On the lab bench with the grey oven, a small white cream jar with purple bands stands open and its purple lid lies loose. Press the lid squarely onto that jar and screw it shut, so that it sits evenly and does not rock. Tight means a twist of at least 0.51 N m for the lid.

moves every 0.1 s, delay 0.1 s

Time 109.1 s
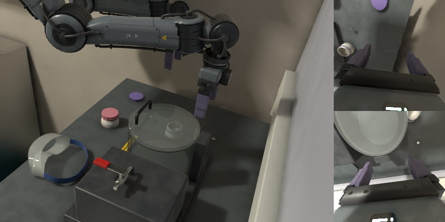C535 R542618424500600500539500592094e452571426 L523637526500600500539500592094e435589543

hold
B500499503
B499498510
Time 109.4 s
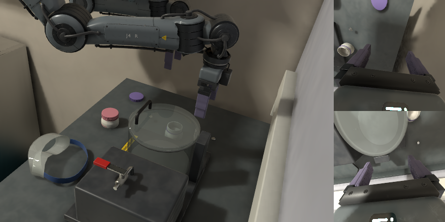C535 R542618424500600500539500592094e452571426 L523637526500600500539500592094e435589543

B498497519
B497495529
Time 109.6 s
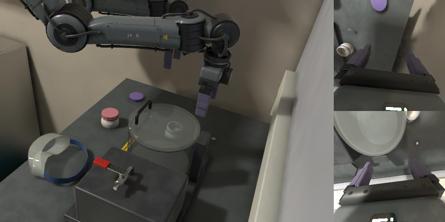C535 R543618426500600500537500593094e452571426 L522637527500600500537500593094e434589543

B496492538
B495490547
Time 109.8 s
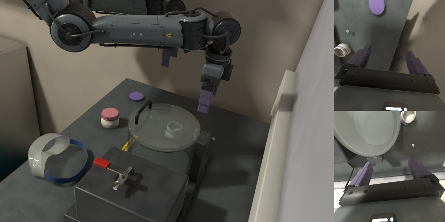C535 R545618432500600500533500594094e454571427 L519637532500600500533500594094e431589543

B495489555
B494488561
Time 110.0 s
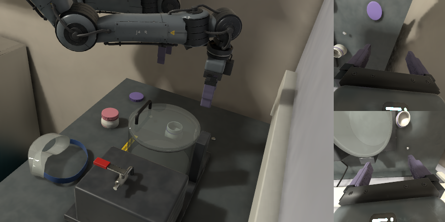C535 R546618440500600500525500597094e456571428 L513637538500600500525500597094e425589542

B494487567
B493486572
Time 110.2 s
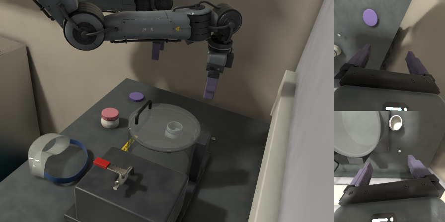C535 R548618451500600500516500599094e459571431 L506636545500600500516500599094e417589541

B493485576
B493484578
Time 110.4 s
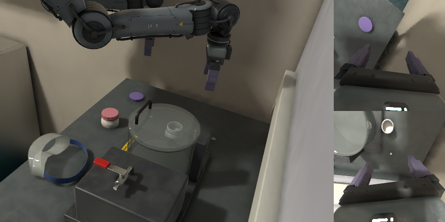C535 R549618465500600500505500600094e463571434 L496637553500600500504500600094e409589539

B493484579
B493484579
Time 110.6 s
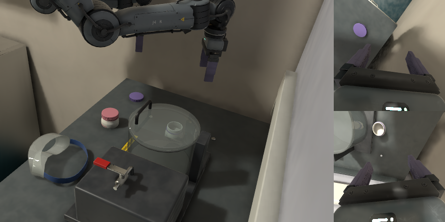C535 R548618478500600500492500600094e466571437 L484637560500600500492500600094e400589536

B493485578
B493485576
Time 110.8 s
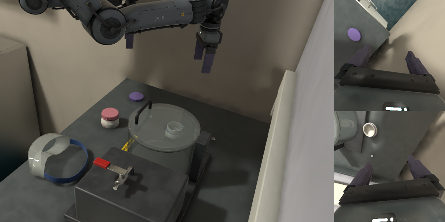C535 R545618492500600500480500598094e469571442 L472637565500600500480500598094e391589531

B493486573
B493487568
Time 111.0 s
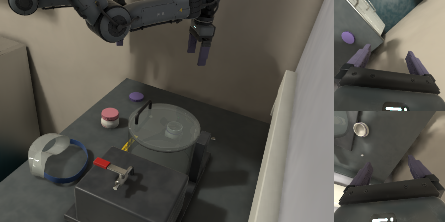C535 R541618505500600500469500595094e471571446 L460637569500600500469500595094e383589525

B494488562
B495489555
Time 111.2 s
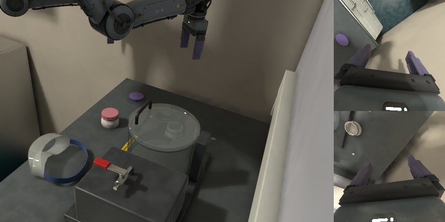C535 R535618516500600500459500591094e473571450 L448637571500600500459500591094e377589520

B496490548
B496492540
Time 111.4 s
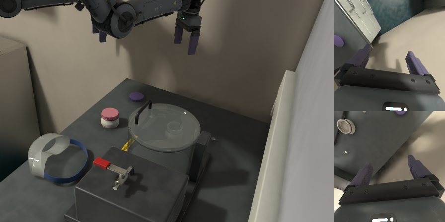C535 R531618524500600500452500588094e474571454 L440637572500600500452500588094e372589515

B497494531
B498496521
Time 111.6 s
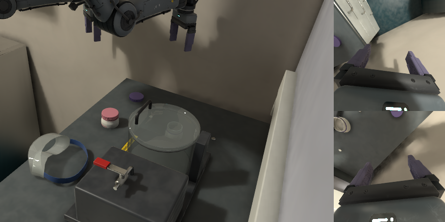C535 R527618529500600500447500585094e474571456 L433637572500600500447500585094e369589511

B499498511
hold
